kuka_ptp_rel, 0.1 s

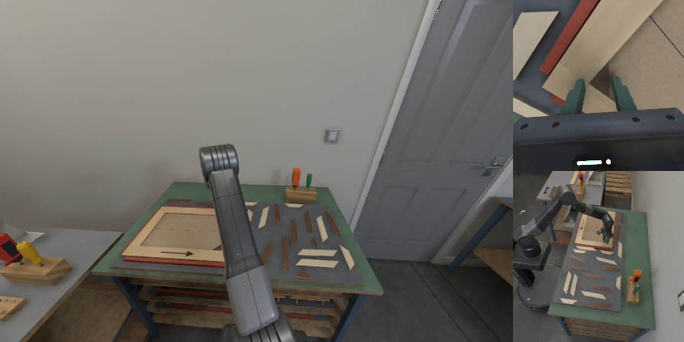R joints -26 57 65 0 58 161, 640 213 849, 0 0 -100, -71 70 0, 39. Torso joints 448. Base. Camera -77 8 1517, 88 6 -47, 7 -100 0

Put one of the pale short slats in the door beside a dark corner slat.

PTP_REL {A1 0.72, A2 -0.52, A3 0.00, A4 -0.01, A5 0.56, A6 -1.71}
GRIP(79.0)
